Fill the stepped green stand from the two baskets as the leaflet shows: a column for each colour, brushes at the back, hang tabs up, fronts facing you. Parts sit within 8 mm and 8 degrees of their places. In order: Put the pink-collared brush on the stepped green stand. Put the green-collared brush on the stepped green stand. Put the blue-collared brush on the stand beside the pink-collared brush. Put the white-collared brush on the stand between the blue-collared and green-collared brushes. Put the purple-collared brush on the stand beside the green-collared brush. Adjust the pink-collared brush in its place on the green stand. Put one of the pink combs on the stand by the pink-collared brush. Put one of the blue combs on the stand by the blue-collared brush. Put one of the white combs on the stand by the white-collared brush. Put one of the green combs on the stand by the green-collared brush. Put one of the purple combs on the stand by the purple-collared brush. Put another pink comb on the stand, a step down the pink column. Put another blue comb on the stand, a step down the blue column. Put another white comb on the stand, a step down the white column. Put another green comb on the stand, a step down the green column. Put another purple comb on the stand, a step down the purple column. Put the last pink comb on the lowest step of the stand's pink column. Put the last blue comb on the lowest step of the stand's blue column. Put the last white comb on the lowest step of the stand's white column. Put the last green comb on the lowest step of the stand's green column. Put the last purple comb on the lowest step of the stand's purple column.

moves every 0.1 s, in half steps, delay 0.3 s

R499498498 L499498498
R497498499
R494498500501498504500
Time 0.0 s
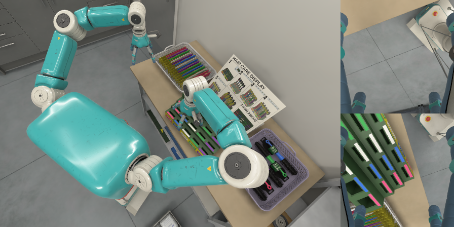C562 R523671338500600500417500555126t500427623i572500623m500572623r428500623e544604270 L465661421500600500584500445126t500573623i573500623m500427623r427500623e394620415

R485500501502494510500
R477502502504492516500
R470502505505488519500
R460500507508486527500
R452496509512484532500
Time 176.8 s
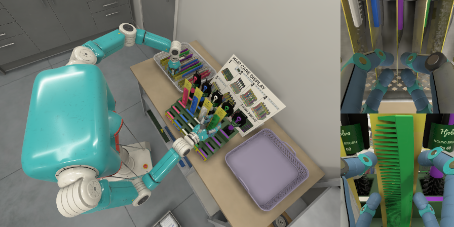C562 R559696341578504562542570443062t500462622i538500623m500538623r462500622e467717261 L510735459500600500598500481016t500515623i514500623m500485623r485500623e441661458

R497520499t500517495i475499492m501476492r524499493 L500496500t500495500i495500500m500506500r505500500
R499510498t500506499i491500499m500491499r509500499 Lt500495500i495500500m500506500r505500500
R500504500t500499500i501500500m500501500r499500500 Lt500498500i495500500m500506500r505500500
Rt500498500i502500500m500502500r498500500 Lt500500499i499500499m500501499r506500500
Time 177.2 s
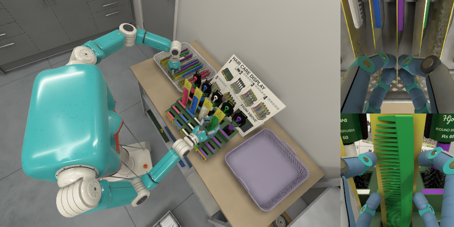C562 R559701341578504562542570443062t500462622i539500623m500538623r462500622e466718261 L510735459500600500598500481007t500510623i510500623m500490624r489500623e441661458

Rt500497500i503500500m500503500r498500500 Lt500493496i491500495m500510494r508500495
Rt500497500i503500500m500503500r497500500 Lt500484490i480500486m500521485r519500486
R496496495t500491500i508500500m500509500r492500500 L497494499t500477485i470500477m500530476r528500477
R478496482i509500500r491500500 L497474499t500478484i470500475m500531474r529500475
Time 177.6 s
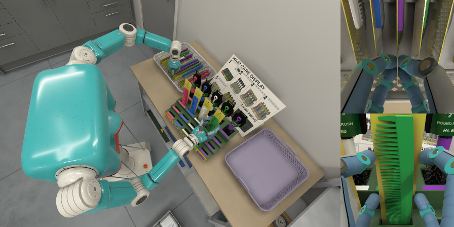C562 R559702341578505562542570443067t500460623i541500623m500541623r459500623e465718261 L510735459500600500598500481004t500509624i509500624m500492625r492500625e441661458

R461492470497500499500t500497500i504500500m500504500r496500500 L500450500i471500476m500530475r528500477
R449468466485496495500t500497500i504500500m500504500r496500500e490504450 L500430500t500479485m500530476
R447440473471492492500i502500500r498500500e524488438 L497416499
R458422490455486487500 L500394494498502501500
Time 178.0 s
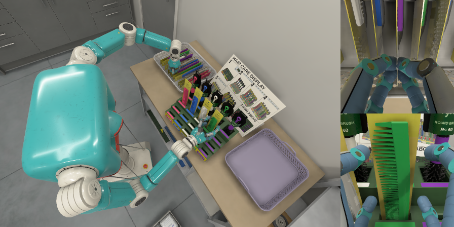C562 R556702339578505562542570442083t500452623i549500623m500548623r451500623e464719259 L510732459500600500598500481000t500506623i506500623m500494623r494500622e440660459

R472418504442478483500 L499376485496504501500
R478418510437472481500 L498370473492506501500
R478418510437470481500 L498374460487508500500
R479416512441466479500e614378474 L495380446485512499500
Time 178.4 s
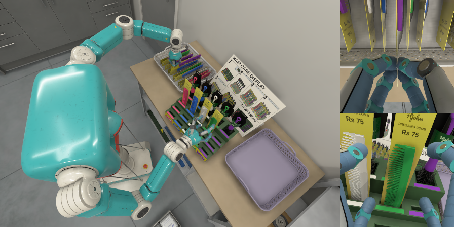C562 R547689335574516566552550430087t500450623i551500623m500550623r449500623e468717248 L510712458500600499598500480000t500506623i506500623m500494623r494500622e439652461

R479416512445462478500e599368480 L495386436480514499500
R478418510447458477500 L494390427478516498500
R478418510451454478500 L494392426478516498500
R479416512456450478500 L493394424480516497500e517464487
